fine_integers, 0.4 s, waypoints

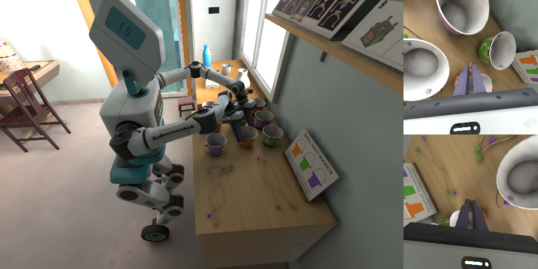R 557 -6 89, 33 -34 -88, -65 60 -47, 10. L 654 103 89, 37 -30 -88, 65 -59 47, 10. Base. Camera 322 -734 799, 2 75 -67, 100 -6 -4
55727,-603,8904,-11532,26497,-6830,985,65449,10291,8876,24560,10962,3046,986,0,0,0

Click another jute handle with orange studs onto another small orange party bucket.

55866,-292,8837,-11460,26352,-6514,0,65042,9608,8809,24582,10819,2857,0,-2,-7,-1
